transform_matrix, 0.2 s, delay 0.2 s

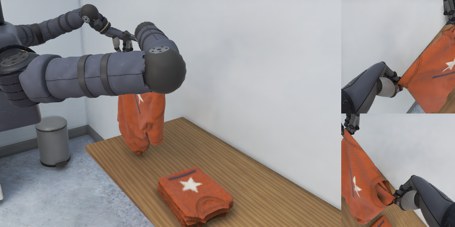R 542 -138 421, 16 6 -99, 93 34 17, 0, tips 15 40 125, 21 52 126, 2 47 125, -12 47 122, -28 49 110. L 551 163 423, 17 -6 -98, -93 33 -18, 0, tips 13 -39 125, 22 -51 126, 3 -49 125, -12 -47 122, -28 -49 110. Base. Camera -77 -947 769, 57 70 -43, 79 -60 6
right matrix: -0.344 0.925 0.160 0.542 0.939 0.339 0.058 -0.138 0.000 0.171 -0.985 0.421; gripper: 0.000; thumb: 0.015 0.040 0.125; index: 0.021 0.052 0.126; middle: 0.002 0.047 0.125; ring: -0.012 0.047 0.122; little: -0.028 0.049 0.110
left matrix: -0.338 -0.926 0.168 0.551 -0.941 0.333 -0.059 0.163 -0.001 -0.178 -0.984 0.423; gripper: 0.000; thumb: 0.013 -0.039 0.125; index: 0.022 -0.051 0.126; middle: 0.003 -0.049 0.125; ring: -0.012 -0.047 0.122; little: -0.028 -0.049 0.110
base: 0.000 0.000 0.000

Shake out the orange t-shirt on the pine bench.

right matrix: -0.344 0.925 0.162 0.543 0.939 0.339 0.058 -0.138 -0.001 0.172 -0.985 0.422; thumb: 0.019 0.074 0.107; index: 0.019 0.032 0.117; middle: 0.005 0.038 0.121
left matrix: -0.338 -0.926 0.168 0.552 -0.941 0.333 -0.059 0.163 -0.001 -0.178 -0.984 0.424; thumb: 0.020 -0.074 0.108; index: 0.018 -0.029 0.116; middle: 0.005 -0.041 0.121
